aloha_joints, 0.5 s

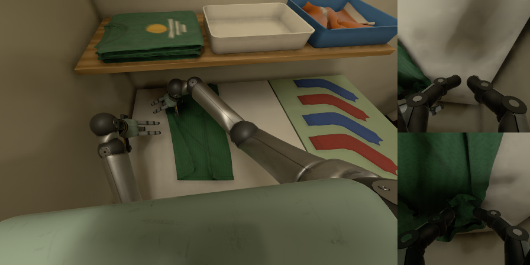R joints 47 -4 -38 61 -50 -63 -16, 688 88 805, 42 23 -88, -27 95 12, 23, tips 0 -22 145, 23 102 129, 0 20 147, -23 102 129. L joints -2 -9 9 130 -7 -100 -95, 500 244 852, 46 -4 -89, 1 100 -4, 7, tips 0 13 145, 23 -101 130, 0 -11 146, -23 -99 132. Torso joints 701. Base. Head -6 59. Camera 122 -7 1412, 51 -6 -86, -11 -99 0
[-0.031, -0.163, 0.157, 2.266, -0.114, -1.741, -1.664, 0.05, 0.000, 0.013, 0.145, 0.023, -0.101, 0.130, 0.000, -0.011, 0.146, -0.023, -0.099, 0.132, 0.813, -0.067, -0.658, 1.070, -0.866, -1.102, -0.276, 0.19, 0.000, -0.022, 0.145, 0.023, 0.102, 0.129, 0.000, 0.020, 0.147, -0.023, 0.102, 0.129, 0.701, 0.000, 0.000, 0.000, -0.110, 1.026]

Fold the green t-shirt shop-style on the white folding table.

[-0.031, -0.162, 0.157, 2.266, -0.114, -1.741, -1.664, 0.06, 0.000, 0.013, 0.145, 0.023, -0.103, 0.129, 0.000, -0.011, 0.146, -0.023, -0.102, 0.129, 0.818, -0.065, -0.676, 1.048, -0.841, -1.079, -0.290, 0.14, 0.000, -0.019, 0.144, 0.023, 0.101, 0.130, 0.000, 0.015, 0.146, -0.023, 0.101, 0.130, 0.701, 0.000, 0.000, 0.000, -0.110, 1.026]
